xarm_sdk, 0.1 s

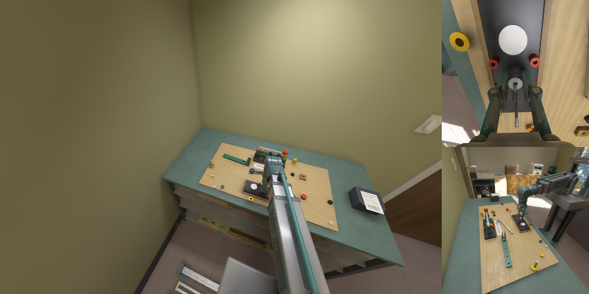R 568 137 59, 0 0 -100, 100 0 0, 22. Base. Camera 32 201 844, 68 27 -69, 37 -93 0
arm.set_servo_cartesian([568.4, 137.2, 58.6, 179.7, -0.1, 90.3])
arm.set_gripper_position(192)
base.move(0.0, 0.0, 0.0)

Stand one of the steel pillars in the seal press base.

arm.set_servo_cartesian([568.4, 137.2, 58.0, 179.7, 0.0, 90.3])
arm.set_gripper_position(271)
base.move(0.0, -0.2, 0.0)
